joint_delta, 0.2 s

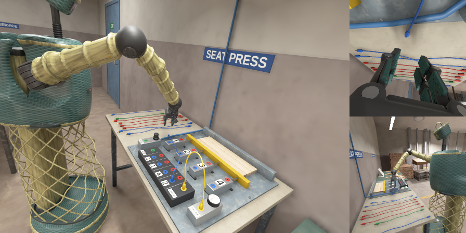R joints 116 17 39 100 -16 -28 101, 721 72 136, -10 55 -83, -99 -16 1, 42. Torso joints 716. Base. Camera 688 -1067 649, 6 92 -38, 99 -1 12

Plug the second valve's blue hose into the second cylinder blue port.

R484494505498508529502500 B500500500
